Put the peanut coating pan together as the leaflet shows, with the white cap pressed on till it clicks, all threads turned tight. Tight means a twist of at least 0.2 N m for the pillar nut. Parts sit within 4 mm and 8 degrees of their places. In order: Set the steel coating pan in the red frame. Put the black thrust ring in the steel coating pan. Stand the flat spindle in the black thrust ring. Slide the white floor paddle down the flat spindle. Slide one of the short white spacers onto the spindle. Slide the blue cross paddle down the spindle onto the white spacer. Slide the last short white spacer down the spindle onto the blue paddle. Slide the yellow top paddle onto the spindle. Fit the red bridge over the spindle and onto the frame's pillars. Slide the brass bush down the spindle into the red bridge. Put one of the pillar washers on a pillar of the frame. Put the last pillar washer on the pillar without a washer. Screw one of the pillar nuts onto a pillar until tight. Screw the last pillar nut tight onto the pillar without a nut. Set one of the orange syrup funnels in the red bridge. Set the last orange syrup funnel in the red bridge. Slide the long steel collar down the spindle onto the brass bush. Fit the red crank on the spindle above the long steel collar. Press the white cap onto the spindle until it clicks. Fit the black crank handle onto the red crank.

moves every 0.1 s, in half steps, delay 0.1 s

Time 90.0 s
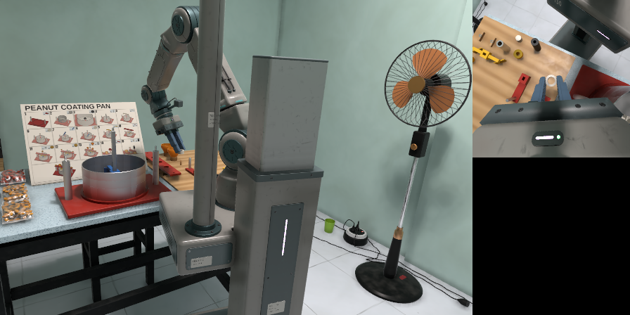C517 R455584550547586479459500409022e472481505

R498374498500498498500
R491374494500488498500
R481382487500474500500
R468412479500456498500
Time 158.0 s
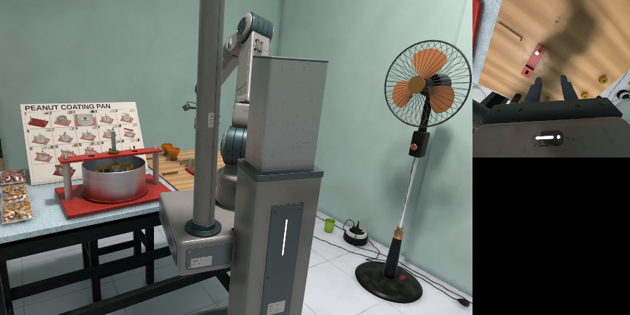C517 R479596592500600501525499597038e518486532

R610520550500482500504
R608522550502484500500
R604528547502486500500
R582546536500488498500
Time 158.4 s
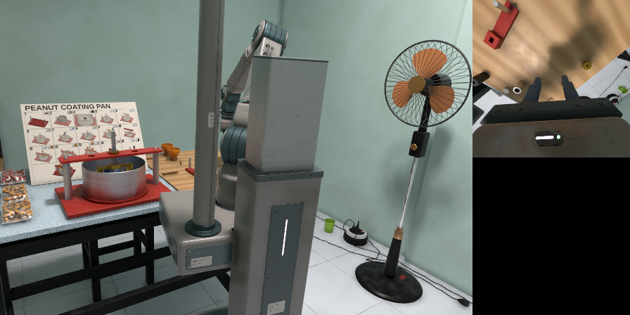C517 R503601603500600502513498599042e530492537

R553564525500492500500
R525560514
R509542505502498500500
R500520500
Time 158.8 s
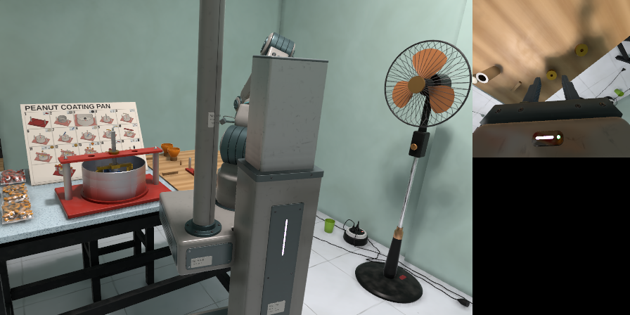C517 R513613608500600501508499600042e535499543

hold
hold
R500500500
R500502500
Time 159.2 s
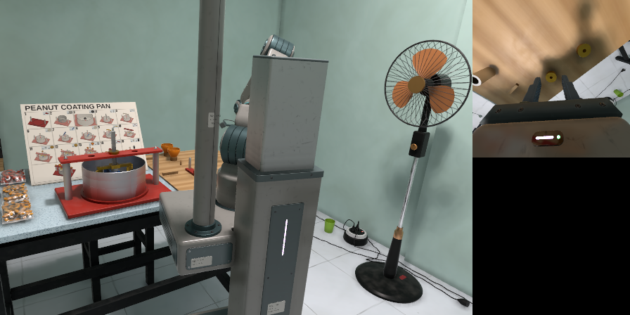C517 R513614608500600502507498600042e534499543

R500512500
R500524500
R500528500
R502526498
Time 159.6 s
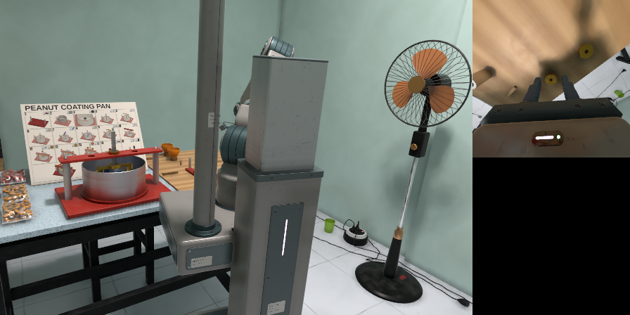C517 R513619608500600502507498600042e534501545

R502516498
R500506500
hold
R500498500500500500460
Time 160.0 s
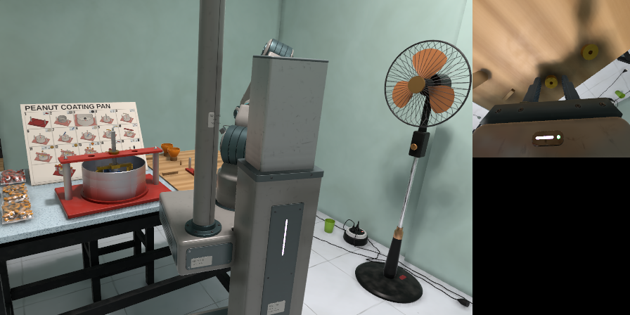C517 R513621608500600502507498600042e534502546

R500500500500500500460
R500500500500500500460
hold
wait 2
R497484496500498500500
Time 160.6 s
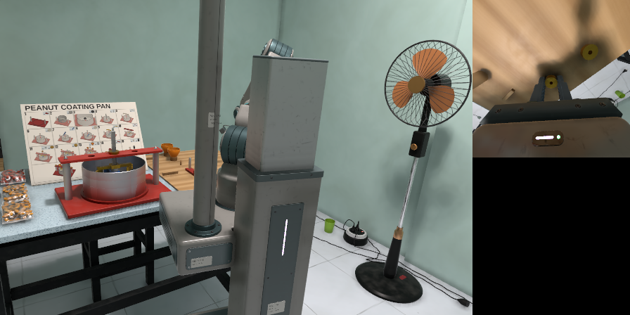C517 R513621608500600502507498600024e534502546

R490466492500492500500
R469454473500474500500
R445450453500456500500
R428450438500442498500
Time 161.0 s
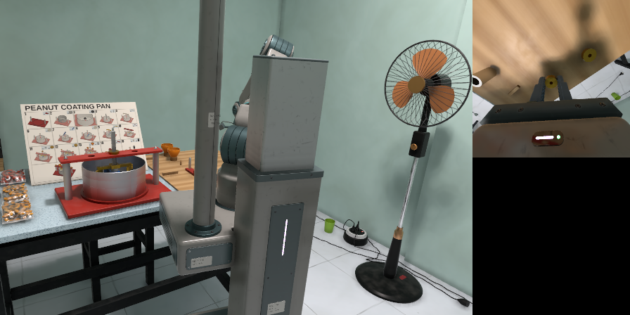C517 R507612602500600502489498599024e533496540

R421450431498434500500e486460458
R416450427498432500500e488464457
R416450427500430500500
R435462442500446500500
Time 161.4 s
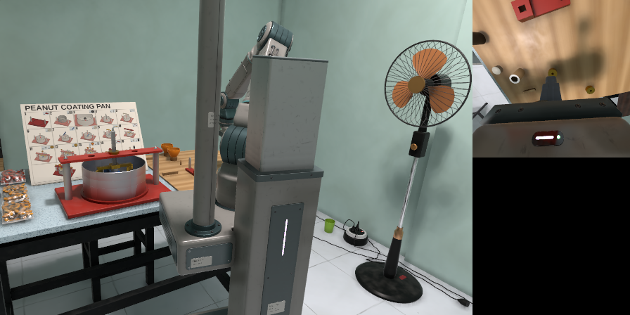C517 R492603589500600502448498586000e529487530

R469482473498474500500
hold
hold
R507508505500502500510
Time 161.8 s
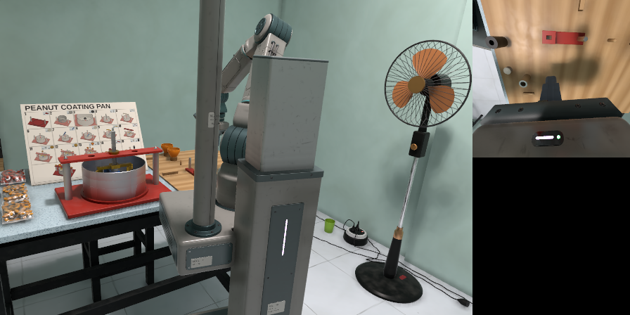C517 R485599584500600502433499575000e528486529

R514518512500504500521
R525534524500506500500
R532546533500510500515
R539552536500510500500
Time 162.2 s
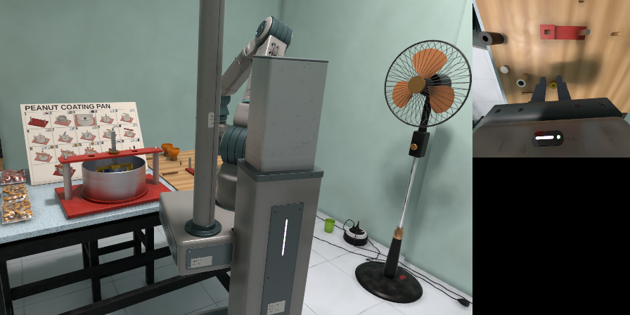C517 R489604587501600502436499577034e530490534

R536550534500510500506
R529540525502508500500
R519526517502506500500
R510512508
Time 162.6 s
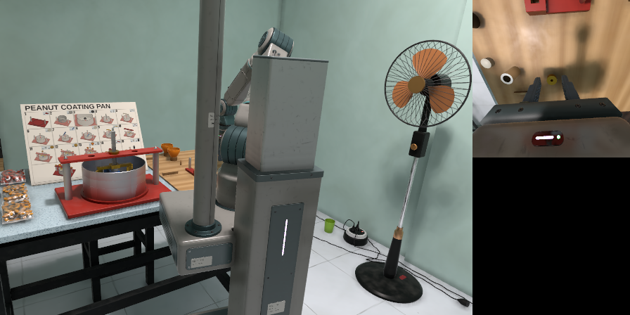C517 R496614594501600502442499581042e532496540

hold
hold
hold
R502510502
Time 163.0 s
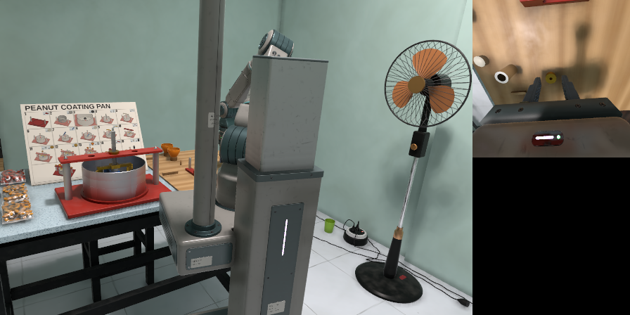C517 R497615594501600502442499581042e533496540

R504522501
R504530501
R502528500
R500516500
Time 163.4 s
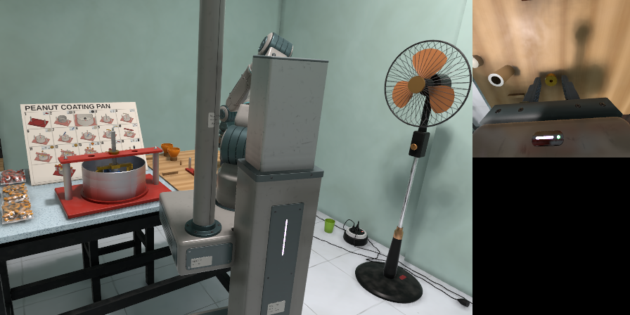C517 R498620595501600502442499581042e532499543

hold
hold
R500500500500500502460
R500500500500500502460
R500500500500500500469
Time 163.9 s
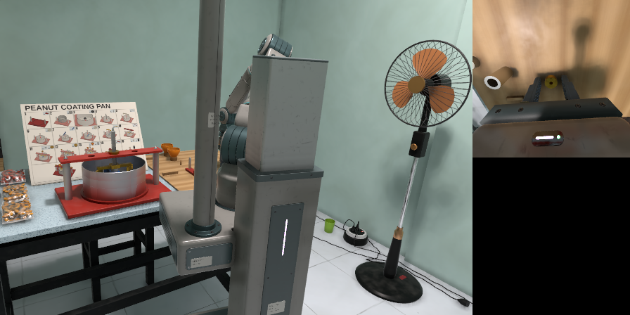C517 R498621595500600502442498581024e533499543

hold
hold
hold
R500484498500498500500
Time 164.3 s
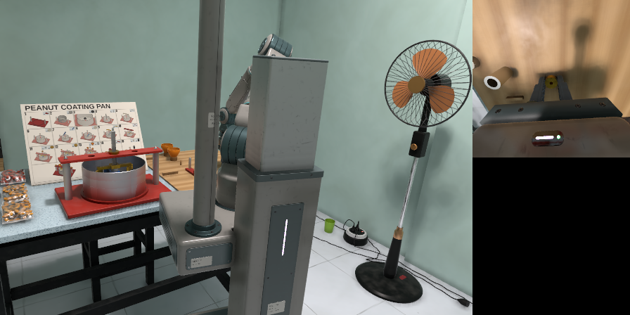C517 R498621595500600502442498581024e533499543

R493468495500494500500
R478456479500478500500
R459452463500460500500
R445450451500446500500
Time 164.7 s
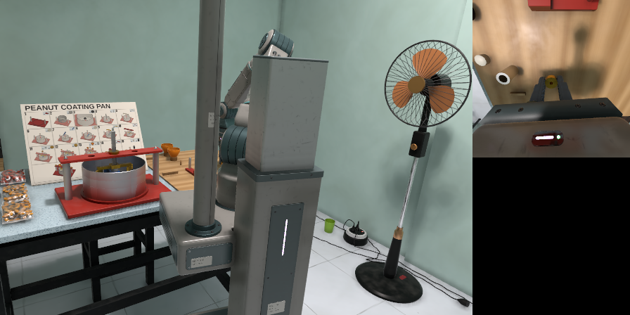C517 R493613590500600502430498571024e532494538

R435448444498438500500
R431448441498436500500
R432450439500436500500
R433450441500436500500e495480474
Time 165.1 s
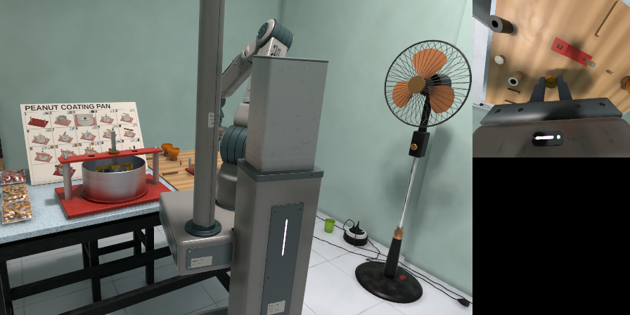C517 R479602578500600502405499532024e529487531

R433450441498436500500
R433450441498434500500
R433450441500434500500
R433450441500436500500
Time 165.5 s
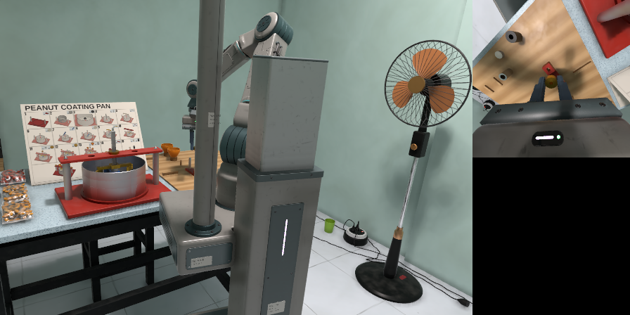C517 R464591565500600502401500483024e528484526

R431448441498436500500
R431448441498436500500
R431450441498436500500
R433450441500436500500
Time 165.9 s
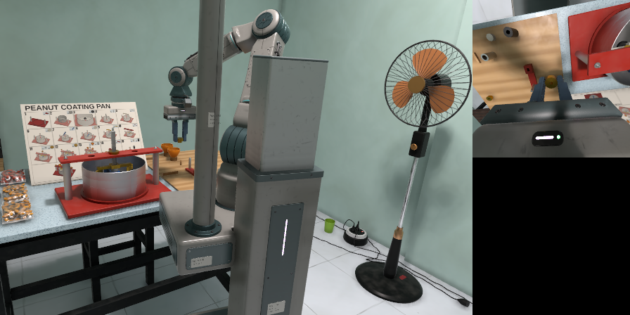C517 R449580552499600501420500440024e525483526

R433452443500436500500
R440462448498442500500
R448478456498450500500
R469504471498468500500
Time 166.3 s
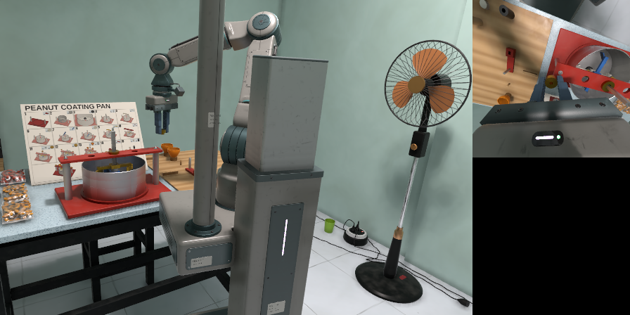C517 R435572539499600501456500410024e520485531

R485522486500486500500
R497520496
R500508500
hold
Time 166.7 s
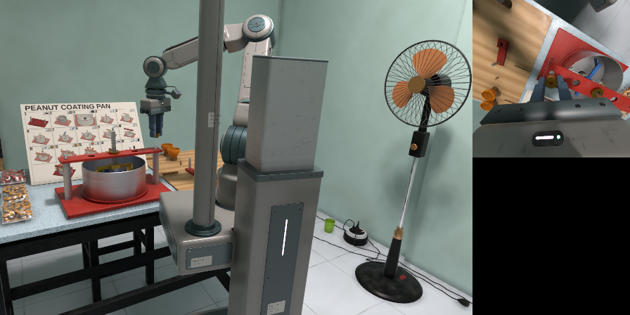C517 R434575538499600501459500409024e518487533

hold
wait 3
R498510500
R498518500
R498524500
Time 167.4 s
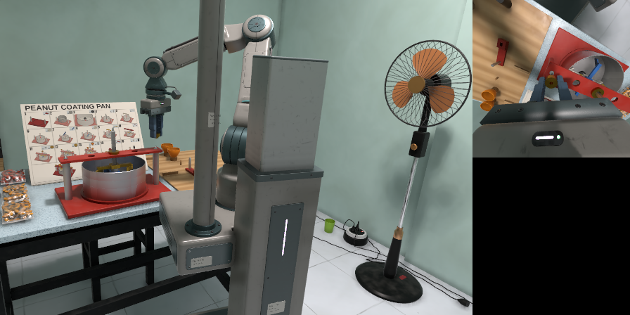C517 R434577538499600501459500409024e517487534

R498522500
R498518500
R500514500
R502512500
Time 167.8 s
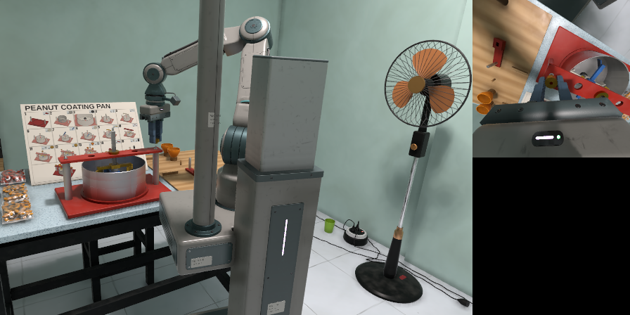C517 R434581538499600501459500409024e515488535

R500510500
R500510500
R500510500
R500508500
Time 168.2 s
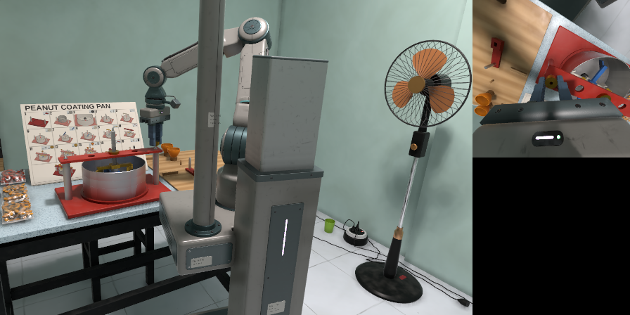C517 R434584539499600501459500409024e515489536

hold
hold
R500502500500534500500
R500502500500568500500
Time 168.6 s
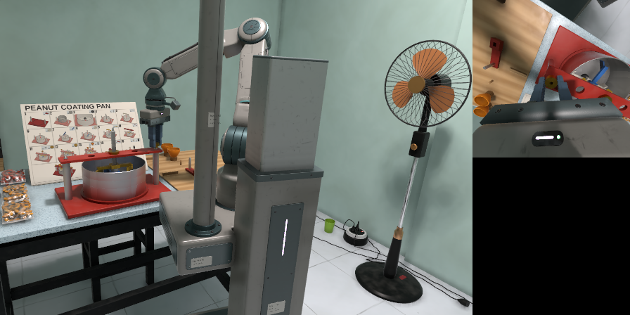C517 R434584538499600501444500417024e514488535

R500502500500592500500
R500502500500602500500
R500502500500608500500
R500502500500608500500
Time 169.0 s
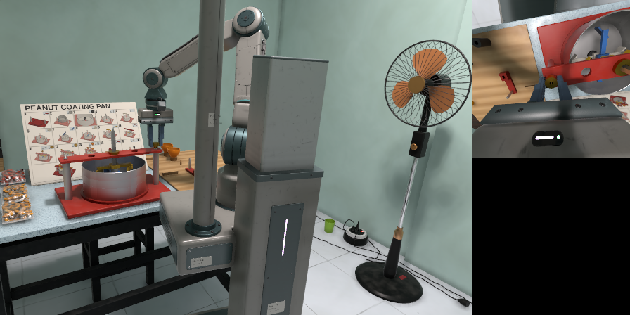C517 R434584539499600501403499477024e509480524

R502502500502608500500
R502500500500608498500
R500500500500608498500
R500500500500608500500
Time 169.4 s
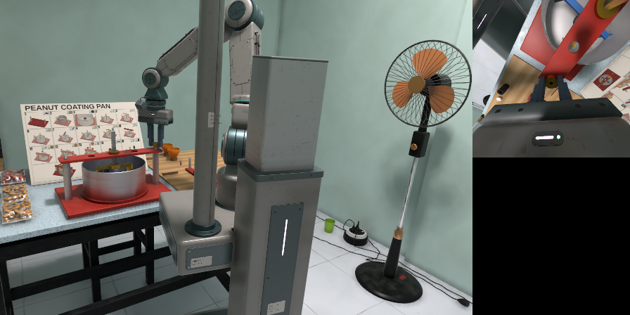C517 R434584539499600501411499545024e503476514

R500500500502606500500
R500500500500606500500
R500500500500608500500
R500500500500608500500
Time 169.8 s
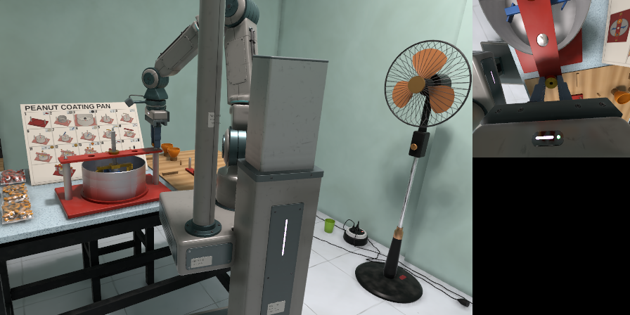C517 R434584539499600501479498598024e499474507

R500500500500606500500
R500500500500606500500
R500500500500608500500
R500500500500608500500
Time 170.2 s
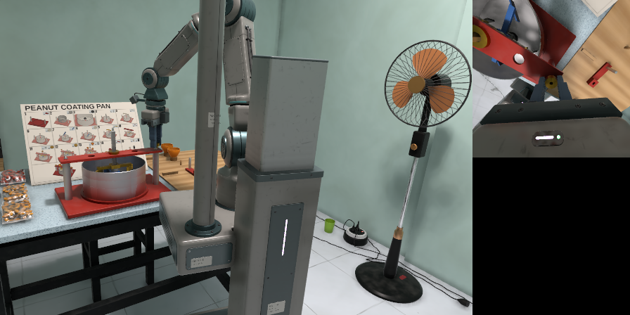C517 R434584539499600501547499588024e497473503

R500500500500608500500
R500500500500608500500
R500500500500606500500
R500500500500606500500
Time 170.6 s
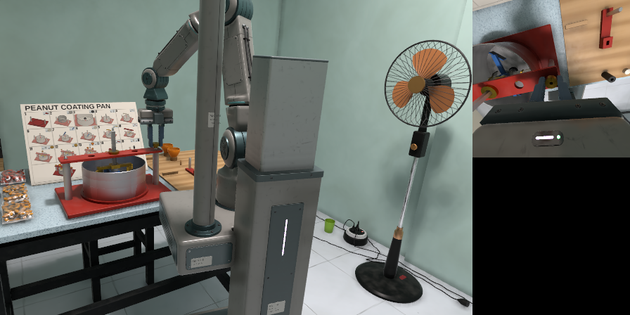C517 R434584538499600501598501519024e495473501

R500500500500608500500e499500496
R500500500500608500500
R500500500500608500500
R500500500502606500500
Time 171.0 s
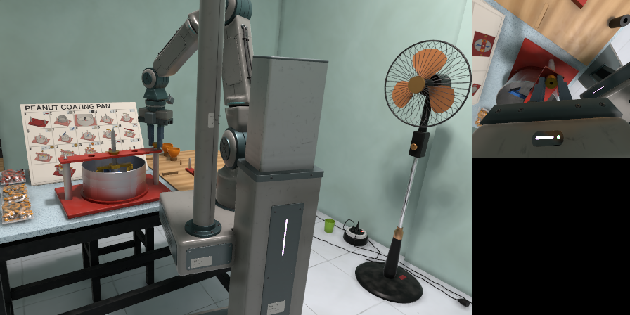C517 R434584538499600501582501443024e494473500

R500500500502600500500
R500500500500592500500
R500500500500574502500
R500500500500554502500
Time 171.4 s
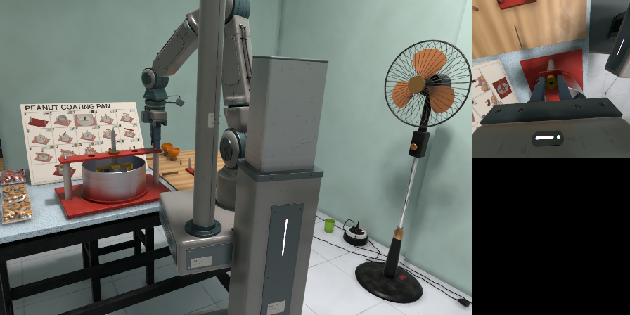C517 R434584539499600501539502408024e493473498

R500500500500530500500
hold
R500500500500502500500
hold
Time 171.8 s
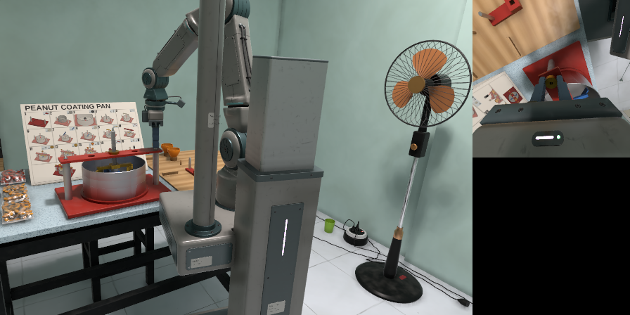C517 R434584539499600502526502403023e493473498

hold
R500500500500500500511
hold
hold
hold
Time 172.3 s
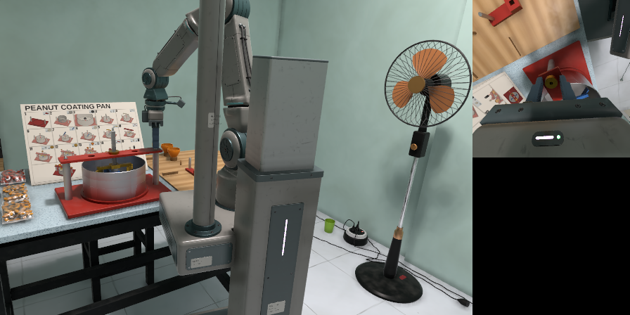C517 R434584539499600502526502403034e493473498

R500500500500494500500
R500500500500464500500
R502498500500432500500
R502498500500406500500
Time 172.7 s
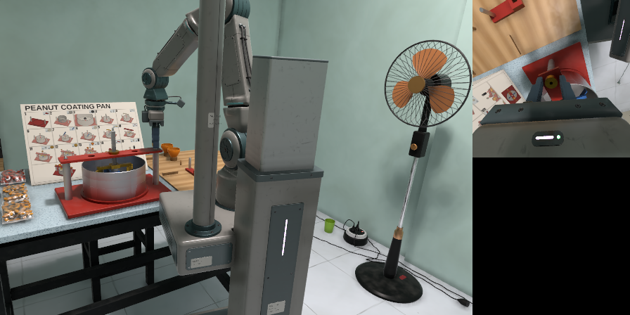C517 R434584538499600502542502409034e493473498

R500500500500392500500
R500500500500388498500
R500500500500388498500
R502500500500386500500
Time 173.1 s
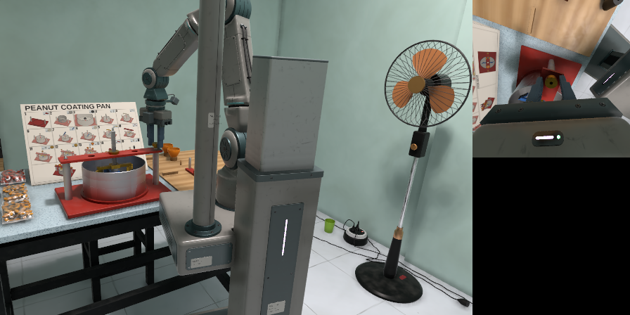C517 R434584538499600501594501466034e494473500

R502500502500386500500e511502514
R500500500500386500500
R500500500500386500500
R500500500500386500500
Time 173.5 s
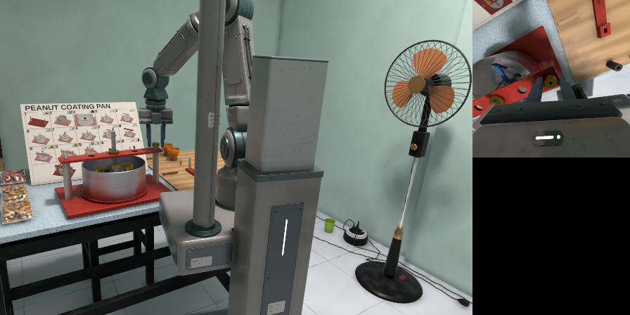C517 R434584538499600501588500548034e496473502

R500500502500386500500
R500500502500388500500
R500500500500388498500
R500500500500386498500
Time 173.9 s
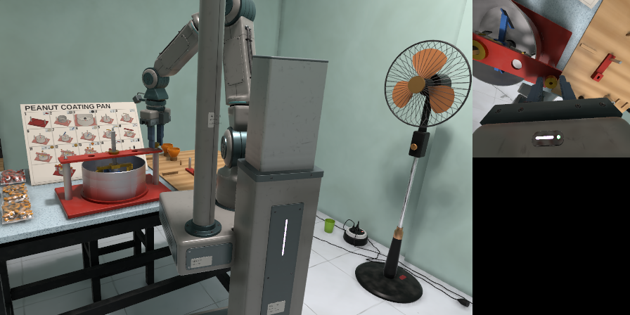C517 R434584539499600501523499597034e498474505

R500500502500386500500e516506524
R502500500500386500500
R502500500500386500500
R498500500500386500500
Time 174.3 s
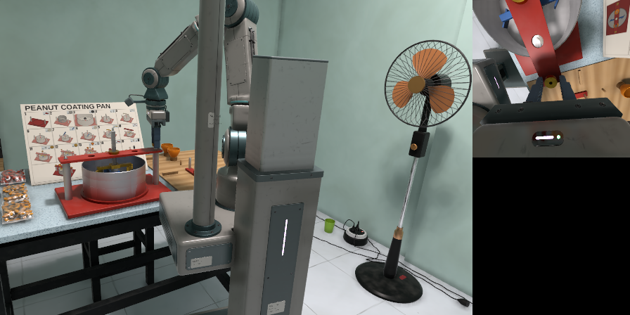C517 R434584539499600501443499582034e501475510

R500500500500388500500
R500500500500388500500
R500500500500386500500e526518546
R500500500500386500500
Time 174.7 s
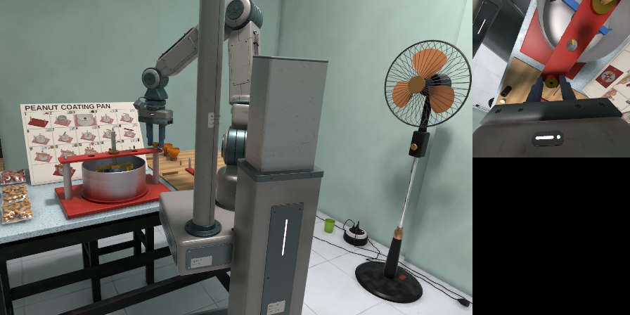C517 R434584539499600501400499501034e506478517

R500500500500388500500
R500500500500394500500
R500500500500404500500
R500500500500422500500
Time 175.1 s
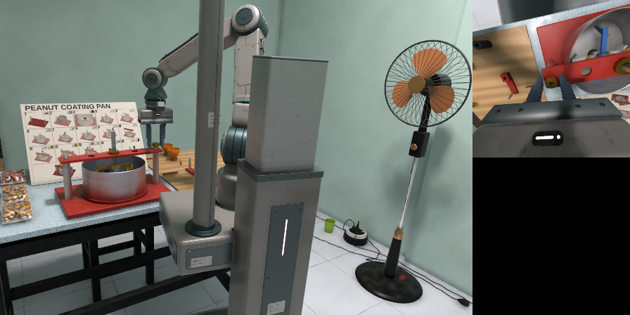C517 R434584539499600501423500437034e511483528

R500500500500442500467
R500500500500470500500
R500500500500490500500
hold
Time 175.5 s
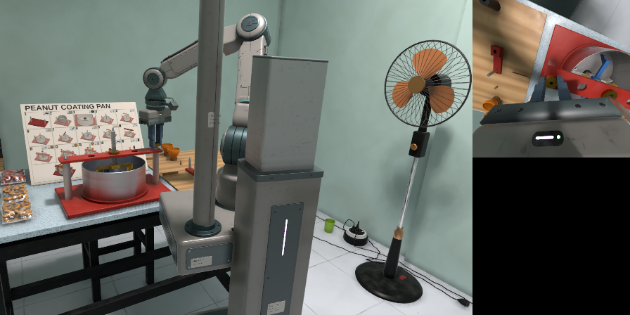C517 R434584538499600501450501413023e513486533

R500500500500506500500
R500500500500536500500
R500500500500570500500
R500500500500594500500
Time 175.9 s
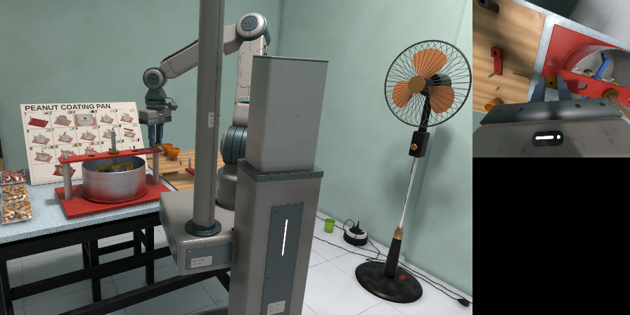C517 R434584538499600501435500424023e511483529

R500500500500608500500
R500500500500612500500
R500500500500612500500
R500500500500614500500
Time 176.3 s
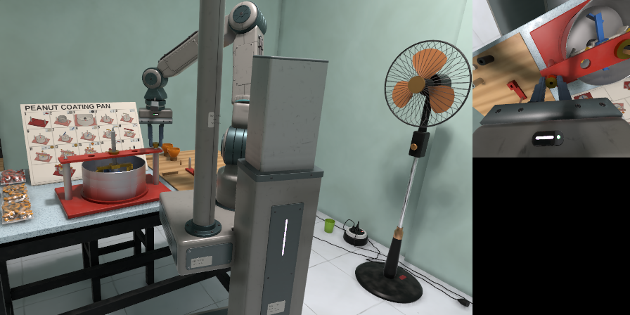C517 R434584539499600501400499503023e505477517

R500500500500614500500
R500500500500614500500
R502500500500612500500
R502500500500612500500
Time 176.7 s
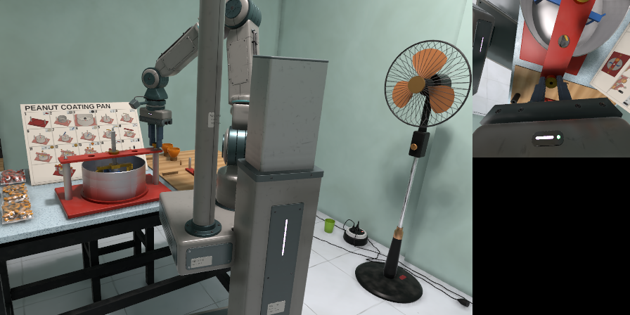C517 R434584539499600501428499569023e500475509

R500500500500614500500
R500500500500614500500
R500500500500614500500
R500500500500614500500
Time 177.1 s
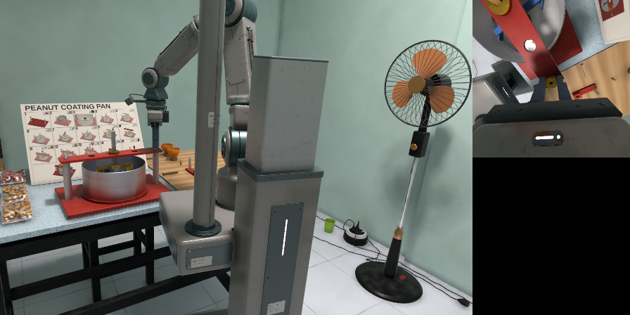C517 R434584539499600501514499599023e497473505

R500500500500614500500
R500500500500612500500
R500500500500614500500
R500500500500614500500
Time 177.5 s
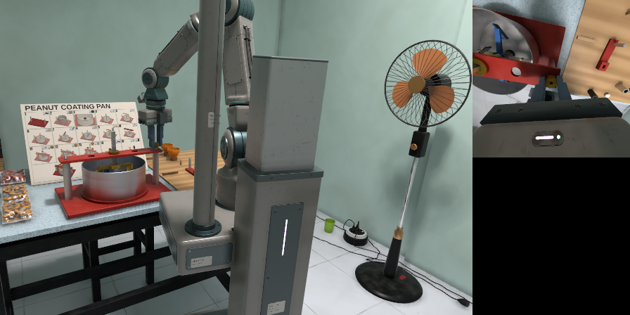C517 R434584538499600501583500555023e495473502

R500500500500614500500e497500494
R500500500500614500500
R500500500500614500500
R500500500500612500500
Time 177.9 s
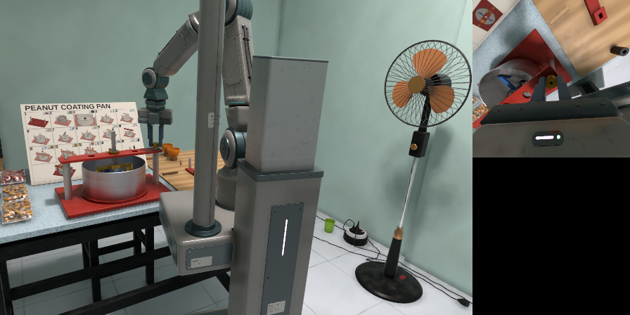C517 R434584538499600501599501485023e494473500

R500500500500612500500
R500500500500608500500
R500500500500598500500
R500500500500578500500
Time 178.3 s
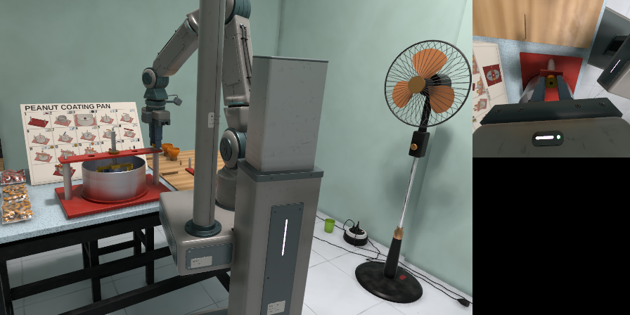C517 R434584539499600501558502418023e493473498

R500500500500558500500
R500500500500532500500
hold
hold
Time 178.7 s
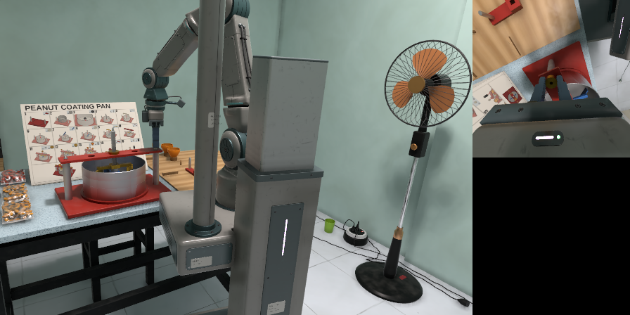C517 R434584539499600501525502403023e493473498

R500500500500500500511
hold
hold
hold
